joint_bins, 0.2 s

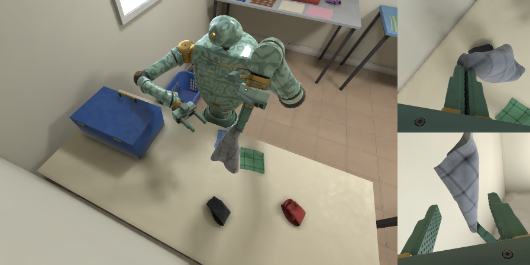R joints 85 37 -72 114 -135 16 25, 551 44 306, 41 91 0, -91 41 -1, 60. L joints 125 27 -55 71 125 -144 32, 621 223 500, 59 -1 -81, -70 -49 -51, 2. Torso joints 228. Base. Camera 990 243 960, -51 -23 -83, -42 91 1

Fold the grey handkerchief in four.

128 128 128 128 128 128 128 138 133 127 121 121 135 127 99 0 128 128 128 128
